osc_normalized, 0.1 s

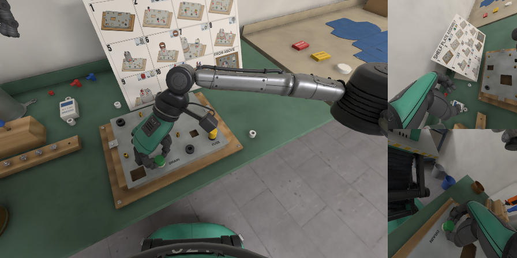R 327 82 73, 0 -1 -100, -61 80 0, 18, tips 14 30 124, 24 64 126, 7 63 125, -10 40 63, -21 39 57. L 436 324 337, -2 2 -100, -94 34 2, 35, tips 15 -22 125, 24 -72 126, 7 -72 126, -10 -41 66, -21 -39 60. Base. Head -2 47. Camera 138 -3 472, 58 -2 -82, -4 -100 1

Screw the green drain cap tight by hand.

[0.000, 0.000, 0.000, 0.001, -0.001, -0.011, 0.93, 0.000, 0.000, 0.000, 0.000, 0.000, 0.000, 0.000, 0.000, 0.000, 0.000, 0.000, -0.007, 0.000, 0.003, -0.006, 0.000, 0.000, 0.000, 0.000, 0.000, 0.000, 0.27, 0.000, 0.000, 0.000, 0.000, 0.000, 0.000, 0.000, 0.000, 0.000, 0.000, 0.000, 0.000, 0.000, 0.000, 0.000, 0.000, 0.000, 0.000, 0.000, 0.000]
